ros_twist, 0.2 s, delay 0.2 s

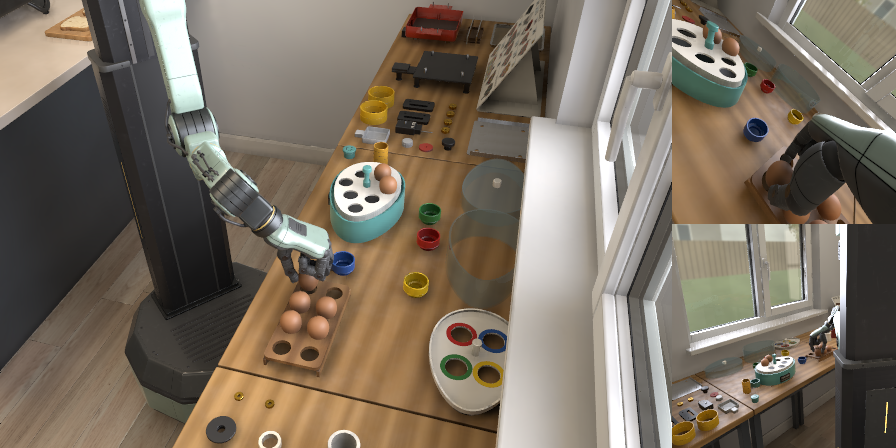R 603 35 66, 0 0 -100, 51 86 0, 20, tips 20 29 149, 20 83 150, 8 53 80, -13 49 72. Base. Camera 1420 -423 957, -65 42 -63, 55 83 -1

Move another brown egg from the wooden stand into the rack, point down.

twist: {linear: {x: -0.124, y: 0.161, z: 0.163}, angular: {x: -0.03, y: 0.02, z: 0.31}}
gripper: {position: 0.006}
thumb: {thumb_x: 0.000, thumb_y: 0.000, thumb_z: 0.000}
index: {index_x: 0.000, index_y: 0.000, index_z: 0.000}
middle: {middle_x: 0.000, middle_y: 0.005, middle_z: -0.005}
ring: {ring_x: 0.000, ring_y: 0.004, ring_z: -0.008}
cmd_vel: {linear: {x: 0.000, y: 0.000}, angular: {z: 0.00}}
